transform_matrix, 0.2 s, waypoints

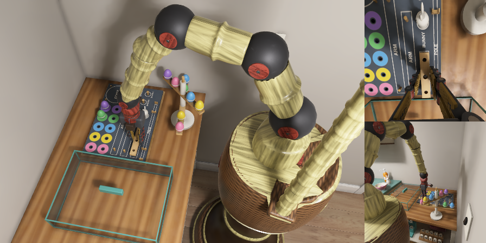R 575 -7 61, 0 0 -100, -98 -19 0, 25. Base. Camera 147 593 1236, 19 -53 -83, -93 -35 1
matrix: 0.190 -0.982 0.001 0.575 -0.982 -0.190 0.000 -0.007 0.000 -0.001 -1.000 0.061; gripper: 0.025
base: 0.000 0.000 0.000

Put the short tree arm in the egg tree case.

matrix: 0.190 -0.982 0.001 0.576 -0.982 -0.190 0.004 -0.008 -0.004 -0.001 -1.000 0.050; gripper: 0.015
